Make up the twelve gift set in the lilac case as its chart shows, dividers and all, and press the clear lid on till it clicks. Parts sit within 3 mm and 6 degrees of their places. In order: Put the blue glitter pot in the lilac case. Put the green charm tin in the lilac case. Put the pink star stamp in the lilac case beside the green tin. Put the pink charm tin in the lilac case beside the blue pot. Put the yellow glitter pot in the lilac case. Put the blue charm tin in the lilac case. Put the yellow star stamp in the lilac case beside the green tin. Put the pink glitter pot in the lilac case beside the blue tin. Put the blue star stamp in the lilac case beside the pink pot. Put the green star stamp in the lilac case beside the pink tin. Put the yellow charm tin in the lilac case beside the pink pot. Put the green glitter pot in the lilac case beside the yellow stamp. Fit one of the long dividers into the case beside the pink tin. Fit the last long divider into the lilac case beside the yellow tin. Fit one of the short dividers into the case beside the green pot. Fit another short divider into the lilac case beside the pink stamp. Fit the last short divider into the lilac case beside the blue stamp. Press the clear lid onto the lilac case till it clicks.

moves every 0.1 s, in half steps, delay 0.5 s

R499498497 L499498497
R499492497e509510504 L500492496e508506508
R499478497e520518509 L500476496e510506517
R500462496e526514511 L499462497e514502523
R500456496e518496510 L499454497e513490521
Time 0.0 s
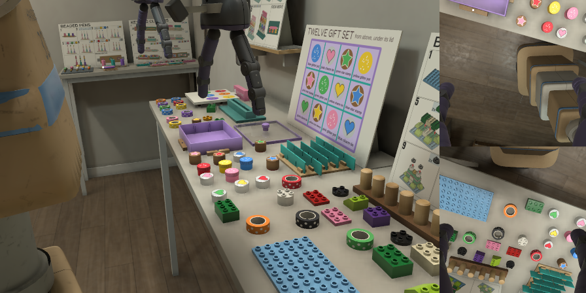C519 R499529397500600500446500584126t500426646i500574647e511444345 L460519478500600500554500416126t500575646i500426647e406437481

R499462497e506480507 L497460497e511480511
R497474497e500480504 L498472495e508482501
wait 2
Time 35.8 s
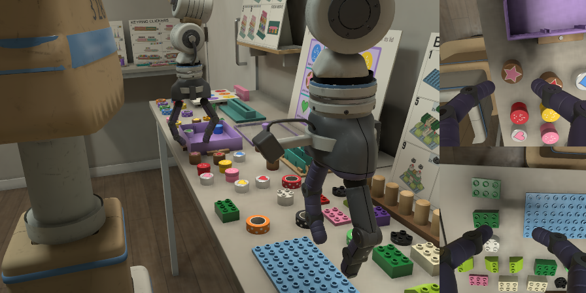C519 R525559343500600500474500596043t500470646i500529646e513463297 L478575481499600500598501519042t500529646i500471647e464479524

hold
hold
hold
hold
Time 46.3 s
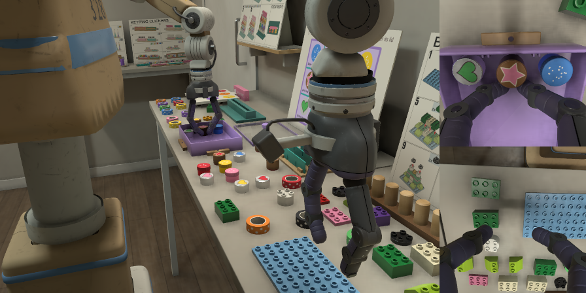C519 R525559343500600500474500596043t500470646i500529646e513463297 L483582530500600500596500528007t500512646i500489647e440479539

L500460444499514502500
L502480423500522500500
L502492403500528500500
L504496389500532500500
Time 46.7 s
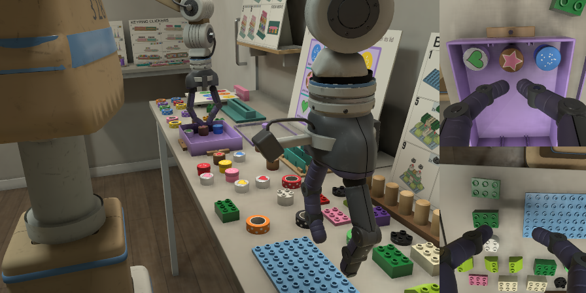C519 R525559343500600500474500596043t500470646i500529646e513463298 L483571529501600500596499527007t500512646i500489647e438473540

L504498378499536502500e580494460
L504498378499536502500e587494448
L503498380499534502500
L503498382498534499500
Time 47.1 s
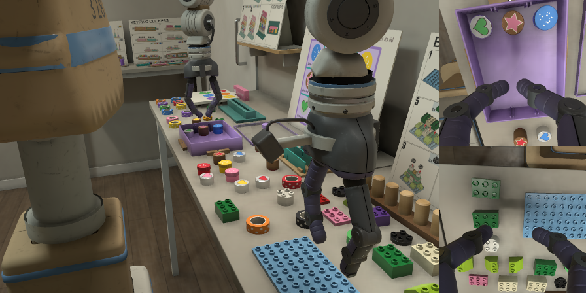C519 R525559343500600500474500596043t500470646i500529646e513463298 L483566517500600501599499515007t500512646i500489647e441471539

L503498382498534499500
L503498382497534501500
L504498382499534502500
L504498389500532500500e562502400
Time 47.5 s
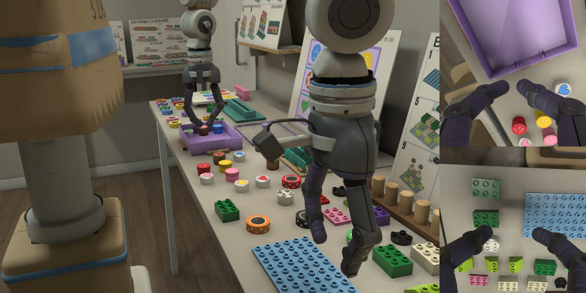C519 R525559343500600500474500596043t500470646i500529646e513463298 L485566489500600501599500487007t500512646i500489647e460470528

L502498409498526499500e543498418
L500496439498518499500
L499498471498510499500
L497498492
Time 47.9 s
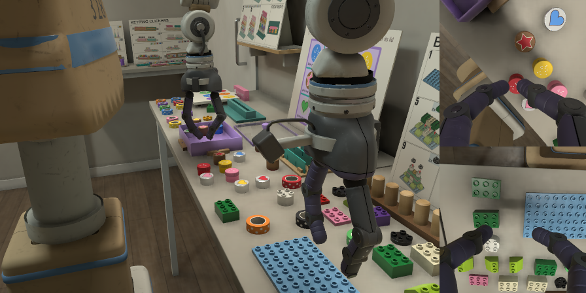C519 R525559343500600500473500596043t500470646i500529646e513463298 L486566468500600500594500467007t500512646i500489647e473471515

hold
hold
hold
hold
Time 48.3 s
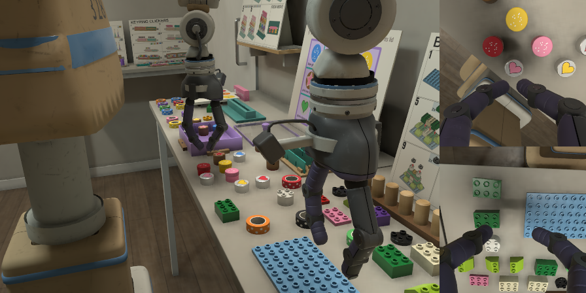C519 R525559343500600500473500596043t500470646i500529646e513463298 L487566451500600501587500451007t500512646i500489647e483471497

L497500503
hold
hold
hold
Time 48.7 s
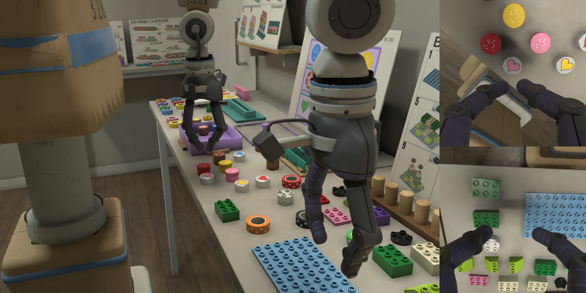C519 R525559343500600500473500596043t500470646i500529646e513463298 L487566451500600500587500451007t500512646i500489647e483471497

L498514504500494500500t500511500i500488500
L498532504500486500500t500518500i500482500
L497542501500486500500
L497542501501490498500
L497538501
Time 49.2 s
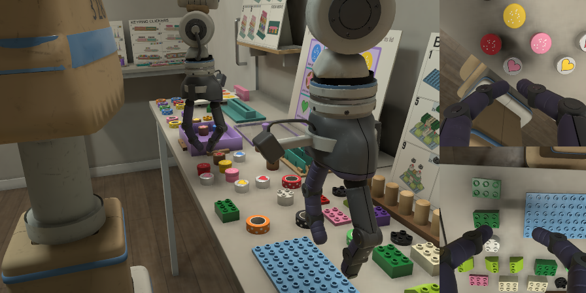C519 R525559343500600500474500596043t500470646i500529646e513463298 L486566451500600500587500451007t500512646i500489647e483471497

L497530501
L497524501
L497524501
L497524501
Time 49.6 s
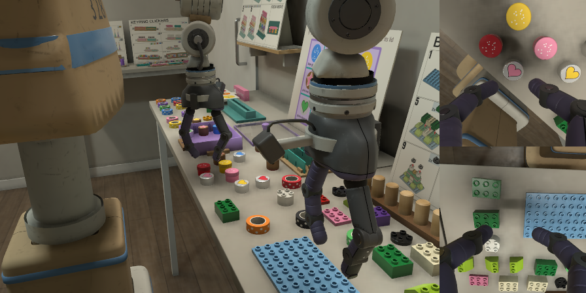C519 R525559343500600500474500596043t500470646i500529646e513463298 L487573451499600500590501457040t500529646i500473647e483478496

L497522501
L497512503
hold
hold
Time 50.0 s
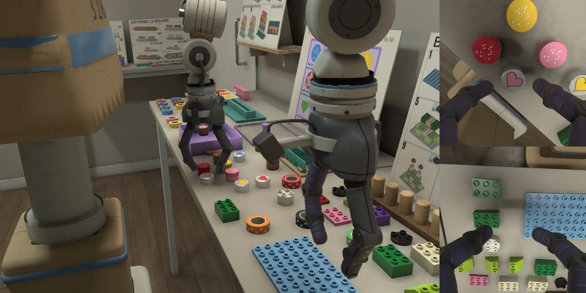C519 R525559343500600500473500596043t500470646i500529646e513463297 L487579451500600501591500459043t500530646i500471647e483482496

hold
Lt500495500i500505500
hold
Lt500495500i500505500
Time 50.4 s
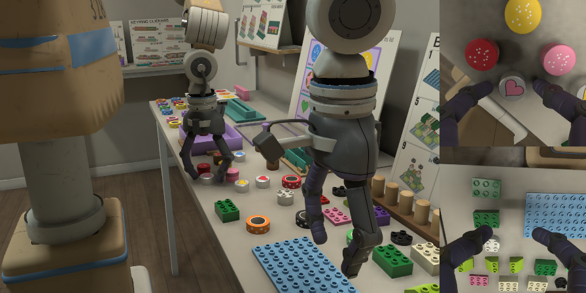C519 R525559343500600500474500596043t500470646i500529646e513463298 L487584451500600501591500459043t500530646i500471647e483485496

Lt500494500i500505500
Lt500495500i500505500
Lt500494500i500505500
Lt500497499i500504499
Lt500494498i500510497
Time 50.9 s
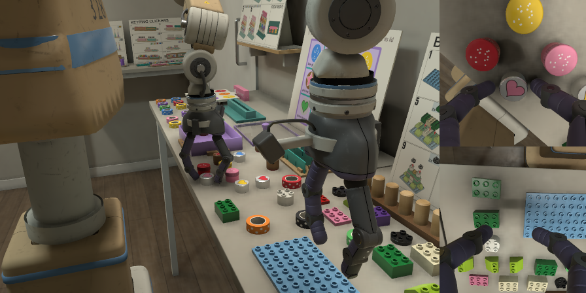C519 R525559343500600500474500596043t500470646i500529646e513463298 L486584451500600501591500459035t500526646i500475647e483485496

Lt500490496i500516494
Lt500489496i500517494
L498484499t500488496i500517494
L498460499
L498438504
L498424510
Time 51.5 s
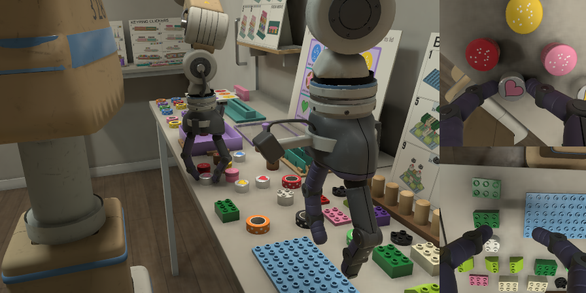C519 R525559343500600500474500596043t500470646i500529646e513463298 L486584451500600501591500459026t500521646i500478647e483485496

L499430528
L500450550499502502500
L504472578
L505488600499504502500e451480579
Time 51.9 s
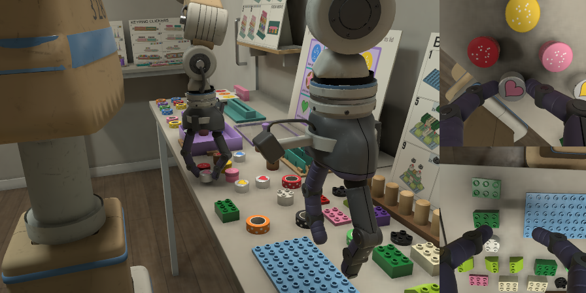C519 R525559343500600500473500596043t500470646i500529646e513463298 L487579451500600501591500458025t500521646i500479646e483480497

L507496616500504500500
L508498625500506500500
L508498625
L507498627502504501500
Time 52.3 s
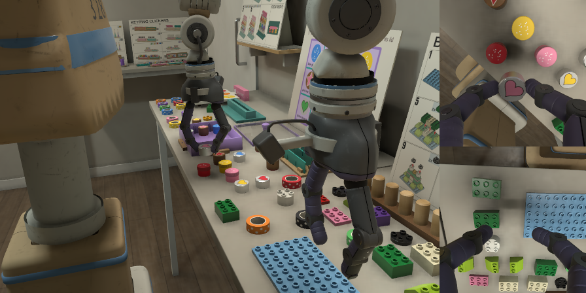C519 R525559343500600500473500596043t500470646i500529646e513463298 L487567456501600500591500458025t500520646i500479646e481473503

L507498622503506499500
L508496625
L505500615501504498500e453496528
L505502600500504500500
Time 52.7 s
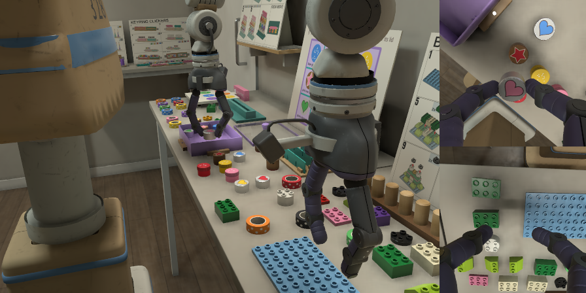C519 R525559343500600500474500596043t500470646i500529646e513463297 L489566479500600500590500455025t500520646i500479646e468470520

L504516578502504501500
L504540552
L501556529503502499500
L500558511
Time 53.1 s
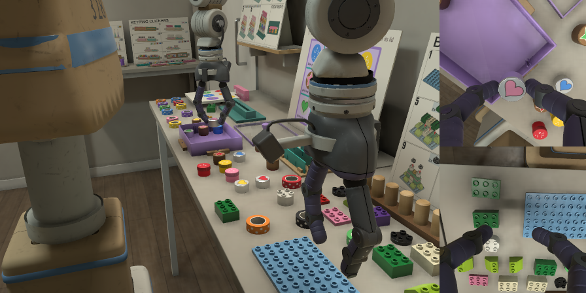C519 R525559343500600500474500596043t500470646i500529646e513463297 L491566508500600500588500453025t500520646i500479646e451469534

L498550499
L497536497
L497520497
L498506499
